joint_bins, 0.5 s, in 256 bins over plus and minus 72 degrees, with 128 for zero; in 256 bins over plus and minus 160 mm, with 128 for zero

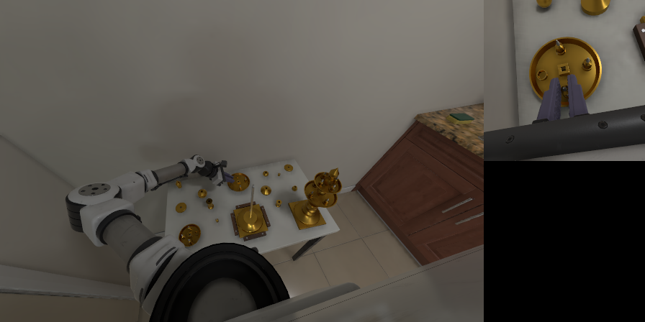R joints -51 88 120 94 45 38 79, 737 -88 52, 1 -67 -74, -100 -1 0, 11. Torso joints 671. Base. Head -14 48. Camera 246 -19 741, 65 -16 -74, -25 -97 0

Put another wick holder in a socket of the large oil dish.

128 127 128 127 128 127 129 1 128 128 128 128 128 128
